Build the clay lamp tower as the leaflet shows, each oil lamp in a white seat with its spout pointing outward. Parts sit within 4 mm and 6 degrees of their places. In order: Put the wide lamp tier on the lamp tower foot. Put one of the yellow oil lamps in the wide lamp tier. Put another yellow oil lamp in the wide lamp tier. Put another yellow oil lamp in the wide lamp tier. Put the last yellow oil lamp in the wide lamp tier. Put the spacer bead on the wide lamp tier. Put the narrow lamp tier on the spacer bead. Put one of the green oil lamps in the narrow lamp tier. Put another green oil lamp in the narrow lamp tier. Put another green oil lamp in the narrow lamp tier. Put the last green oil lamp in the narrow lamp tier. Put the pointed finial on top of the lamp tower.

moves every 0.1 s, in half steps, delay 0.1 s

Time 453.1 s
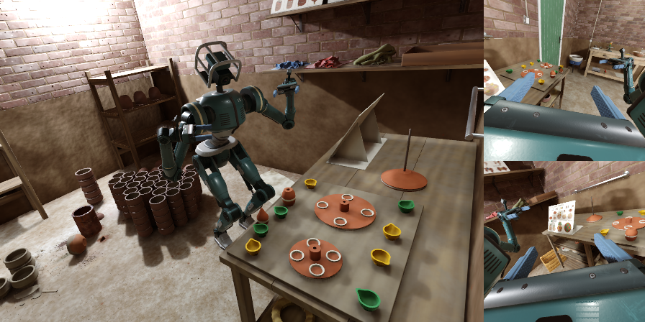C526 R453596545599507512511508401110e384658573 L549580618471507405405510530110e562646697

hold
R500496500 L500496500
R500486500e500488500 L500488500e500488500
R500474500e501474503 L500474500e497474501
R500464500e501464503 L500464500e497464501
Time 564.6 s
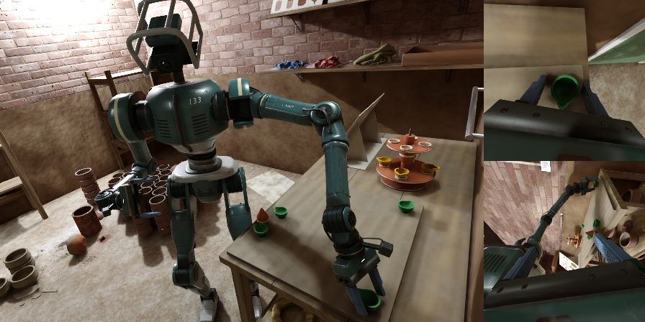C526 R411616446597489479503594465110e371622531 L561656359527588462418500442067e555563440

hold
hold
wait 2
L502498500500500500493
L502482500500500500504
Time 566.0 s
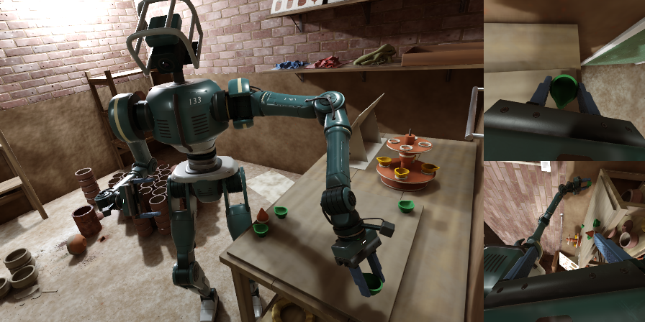C526 R411616446597489479503594465110e371622531 L560643359527588462418500443048e559557444

L500500500
L502498504
L515492522500492500500
L532486545500480502500
L551480570500470502500
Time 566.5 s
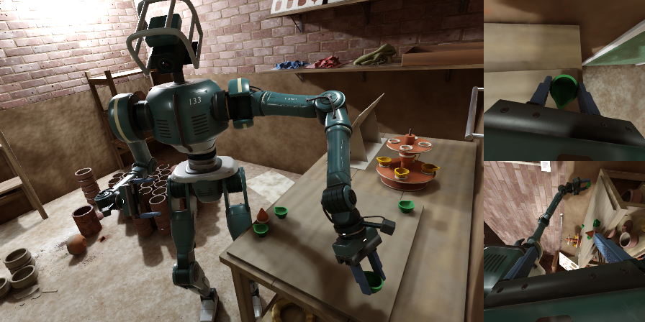C526 R411616445597489479503594465110e371622531 L562642361528588462420500440048e561556446

L563474589500462500500
L568470601500456500500
L571468602500454500500
L573470604502456500500
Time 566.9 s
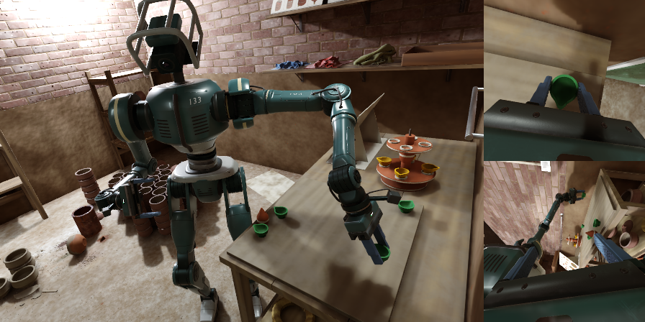C526 R411616446597489479503594465110e371622531 L575636380537588471439499420048e569555462

L573470606502454500500
L573470606500454500500
L573468608500454500500
L571468608502454500500
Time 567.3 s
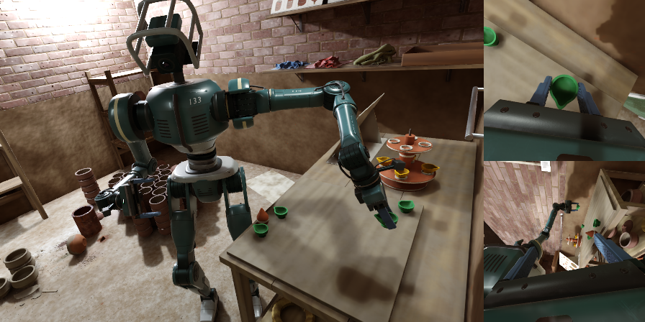C526 R411616445597489479503594465110e371622531 L591629403545588485470499405048e575556482

L571470606502454500500e497522577
L571470606500454500500e494526569
L569470607500454502500e491522563
L569470607502454500500e489520558
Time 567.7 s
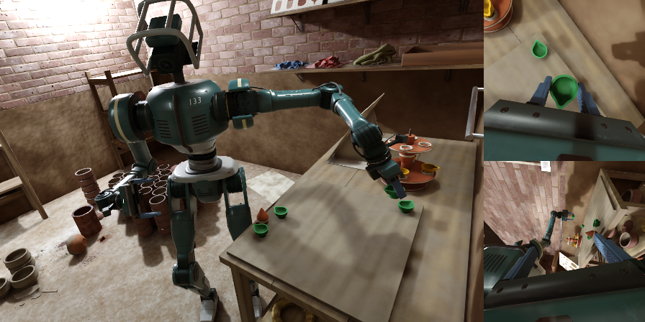C526 R411616445597489479503594465110e371622531 L606622427547588502505499400048e574561500

L567470607502454500500e488518550
L567468607500454500500e489516540
L567470607500456500500
L565470605502456500500
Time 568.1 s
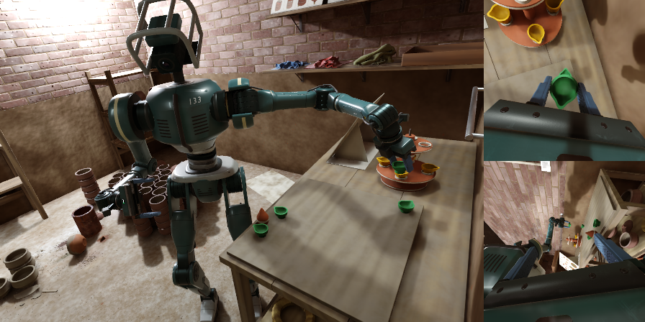C526 R411616446597489479503594465110e371622531 L622615451543588518540499408048e572565511

L565470603502456500500
L560472596500458500500e499500506
L553474586500462500500e500500500
L540480564502472500500e501498494
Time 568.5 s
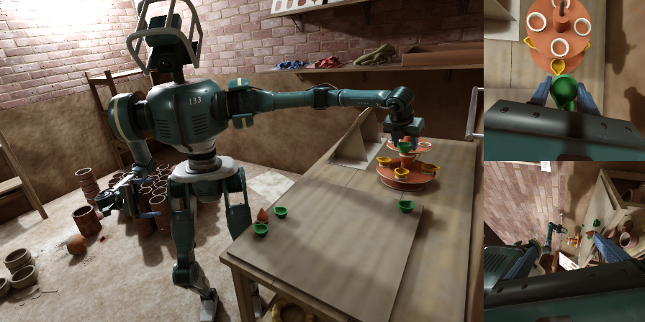C526 R411616446597489479503594465110e371622531 L636608474534589531568500427048e571565515

L527488541502482498500
L514494516502492498500
hold
hold
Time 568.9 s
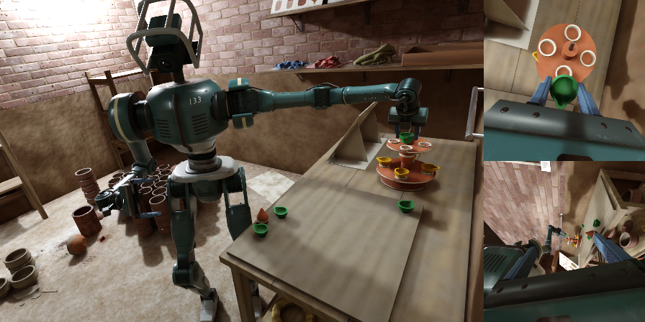C526 R411616446597489479503594465110e371622531 L642605484529588537579500438048e571565514

hold
L500500500
hold
L507502509
L519506524
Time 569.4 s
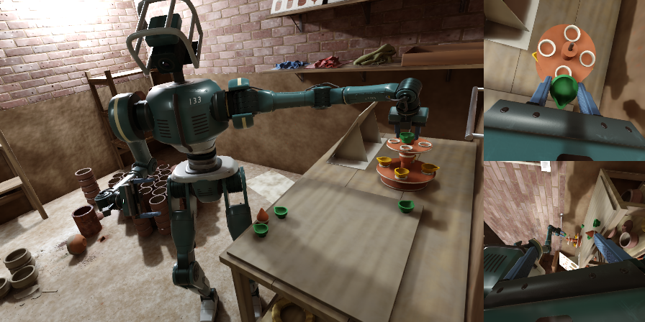C526 R411616446597489479503594465110e371622531 L642605484530588537579500438048e571565514

L522516530500502500500
L519528526
L512530517
L505522505
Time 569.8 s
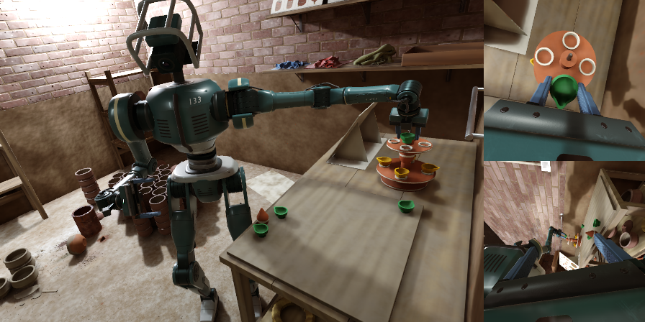C526 R411616446597489479503594465110e371622531 L646608489530588537578500437048e571565515

L502516500
L500514498
L500514498
L500512500
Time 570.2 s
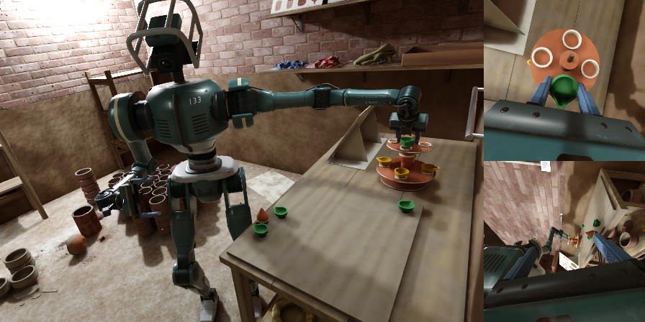C526 R411616446597489479503594465110e371622531 L647613490530588537578500437048e571565515

L500508500
L500504500
hold
hold
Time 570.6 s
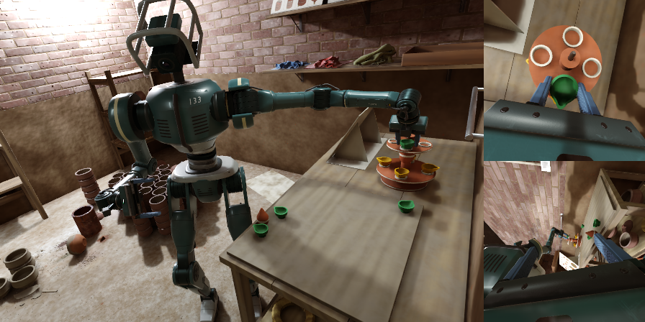C526 R411616446597489479503594465110e371622531 L647615490530588537578500437048e571566515

L500500500500500500515
hold
hold
hold
hold
